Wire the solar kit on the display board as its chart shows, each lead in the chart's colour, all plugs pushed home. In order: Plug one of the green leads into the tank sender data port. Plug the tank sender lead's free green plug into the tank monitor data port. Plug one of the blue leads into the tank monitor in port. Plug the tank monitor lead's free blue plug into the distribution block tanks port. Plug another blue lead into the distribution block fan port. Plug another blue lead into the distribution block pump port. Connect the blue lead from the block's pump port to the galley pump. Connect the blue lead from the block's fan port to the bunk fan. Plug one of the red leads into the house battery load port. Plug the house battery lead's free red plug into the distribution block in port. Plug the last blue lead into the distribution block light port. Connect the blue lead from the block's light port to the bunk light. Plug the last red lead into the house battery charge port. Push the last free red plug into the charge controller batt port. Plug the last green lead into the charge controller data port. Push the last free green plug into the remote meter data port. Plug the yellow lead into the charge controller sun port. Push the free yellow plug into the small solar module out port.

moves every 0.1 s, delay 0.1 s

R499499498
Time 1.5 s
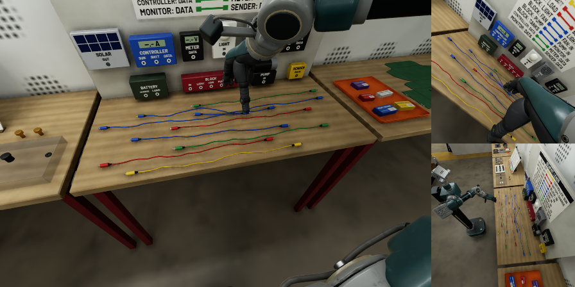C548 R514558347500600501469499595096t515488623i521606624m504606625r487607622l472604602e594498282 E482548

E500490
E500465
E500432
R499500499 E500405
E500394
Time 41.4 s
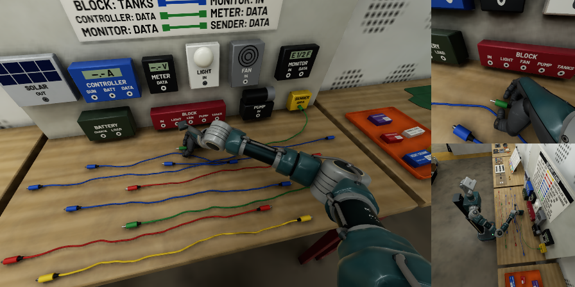C545 R472626371446584495489500599013t518527606i518567608m506544574r490540566l478539559e573590308 E488545

Rt499499500
Rt500502500i500497500
R499500499t500504500i500495500
R499499499i500495500
R499499499t500504500i501495500
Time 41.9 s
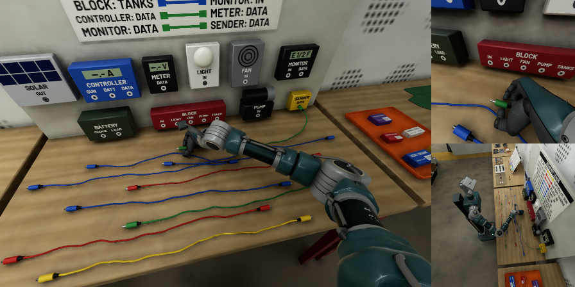C545 R472626371446584494489500599010t518529606i518564608m506544574r490540566l478539559e573590308 E488545

Ri500495500
Rt499503500i500495500
Rt499503500i500495500
Ri500497500
R500498499t501508496i502491495m500500499r500500499l501500499
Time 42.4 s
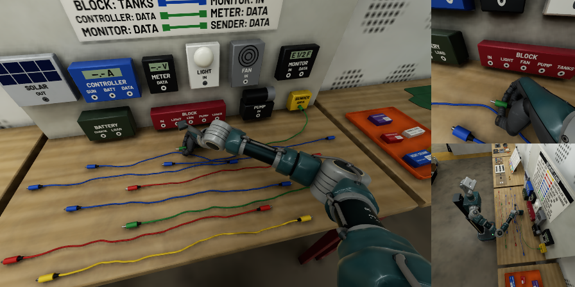C545 R472626371446584494489500599004t518532607i518558608m506544574r490540566l478539559e573590308 E488545

R500488498t502518489i504483488m500500497r500500497l501500497
R501475498t503525484i505477483m500500497
R505461496500501500500m500500497r500500497l501500497
R510453494500504499500m500500497r500500497
R519451493500509499500t503522485i505479484m500500497r500500497l500500498
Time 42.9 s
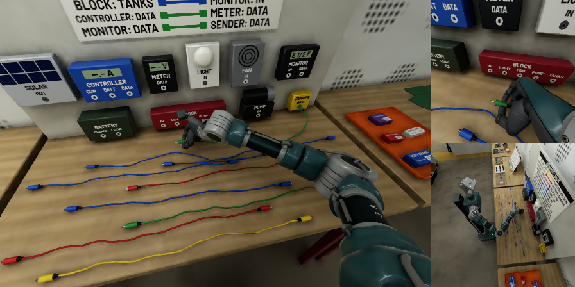C545 R473614370446584495491500600001t518534607i519557609m506544570r490540562l479539556e575586308 E488545

R527455493499514499500t503524483i506477481m500500497r500500497l500500498e516479500
R535462495499517499500m500500497r500500497l500500498e521480496
R541467497499517499500m500500497r500501497l500501498
R545473500499517499500m500500497l500501498
R547478502499518499500
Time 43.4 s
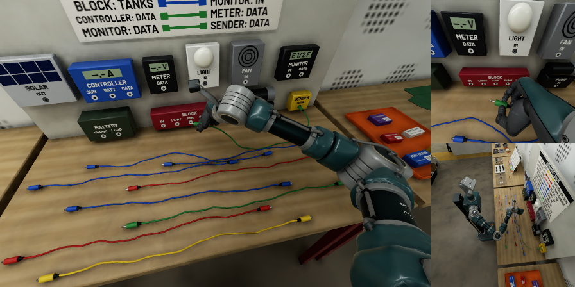C545 R489594368447584508515500599001t518534607i518557609m507544565r490540558l479540553e584577307 E488545

R548482504499518499500m500501498r499501499l500501499
R549483505499517498500e523486487
R550485506499517498500e522486486
R550488508499518499500t502522485i505478483r500501499l500501499e521489485
R549490509500518499500t502520487i505480485
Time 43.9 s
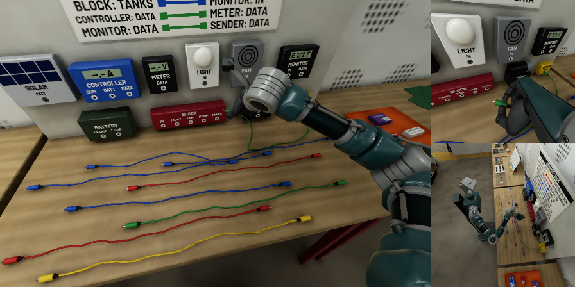C545 R518584372454585524549502587001t518535607i518557609m507545562r490541557l478541551e596570301 E488545

R549490510500517498500t501518489i504482487r500501499
R549491512499517499500t501513492i503485491m500501499r500501499
R549492513499517499500t501511493i503488492
R549493514499518499500
R548494515500518499500m500500501
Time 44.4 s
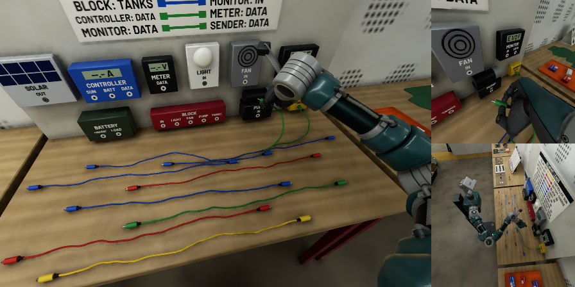C545 R545579379465586536574502568002t518534607i518557609m506546562r490543555l478542550e603566295 E488545

R548495517500518498500e505493496
R547496518500517498500t501513493i503487492
R546496520500517499500t501514492i503486491
R545497522499518499500t501516491i504484489
R544498525499518498500t501517490i504483488
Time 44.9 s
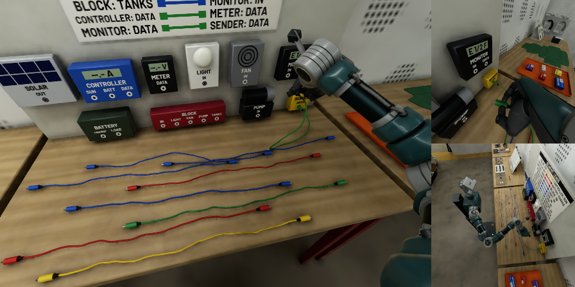C545 R572577390479587544591502540002t518534606i518557609m506546563r490543555l478542550e605563293 E488545

R541499528500516498500t502520488i505481486
R535501532501512499500t502522486i505479484
R529502534501506499500t503524484i506477482
R516503528500502499500e483496515
R505502518e487496511
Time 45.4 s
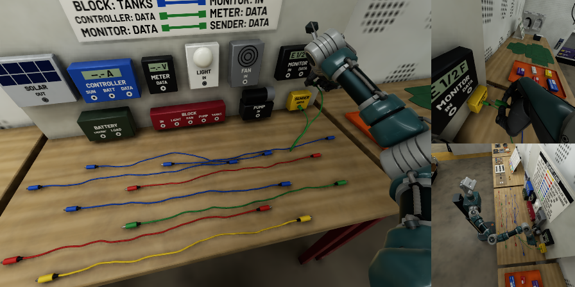C545 R592578406490588546598501520002t518534607i518557609m506546563r490543555l478542550e597563301 E488545

R499501509e492497507
R498500504t502522485i505478483e495501503
R499499501501500500500t501518489i504482487m500500499r500501499e497500503
Rt500514492i503485490m500500498l500501499
Rt500511494i502488492m500500499
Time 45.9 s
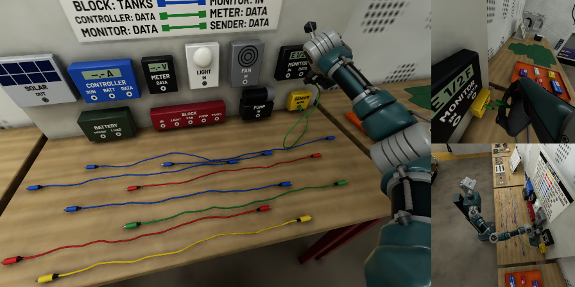C545 R592579410490588547598500520002t518534607i519557609m506546562r490543555l478542550e593561305 E488545

Ri502488492l501500500
Rm500500501r500500501
hold
R498499498t504512493l500499501
R498499497
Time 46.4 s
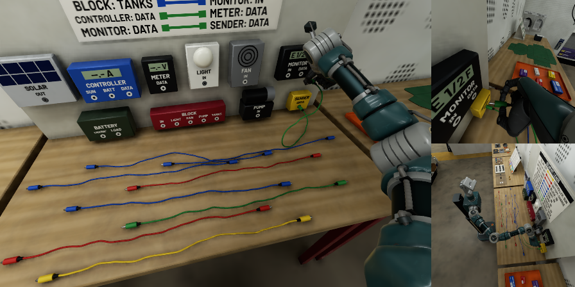C545 R592579410490588547598500520002t516534607i524556608m506546562r490543555l478542550e593561305 E488545

hold
hold
hold
hold
Rt505513492
hold
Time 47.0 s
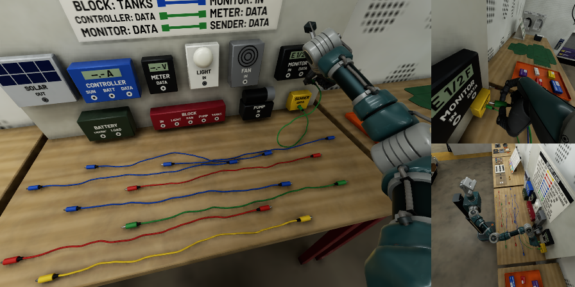C545 R592579410490588547598500520002t516534607i524556608m506546562r490544556l478542551e593561304 E488545

hold
hold
hold
hold
R499503510501506500500
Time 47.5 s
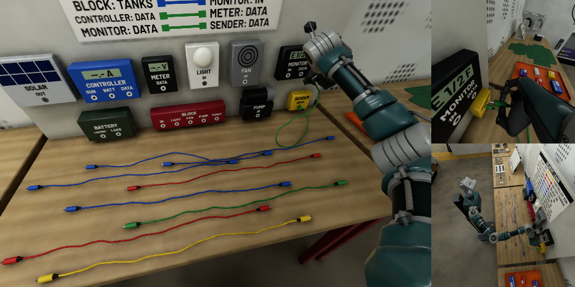C545 R592579410490588547598500520003t517533607i524556608m506546562r490544556l478542551e593561304 E488545

R498507519502511501500t505513492i497487492
R495507521502509500500t505514491i497486491
R497502515502505500500t505517490i499484489
R499500507t503518489i502483488
R499499502t502514493i501487492
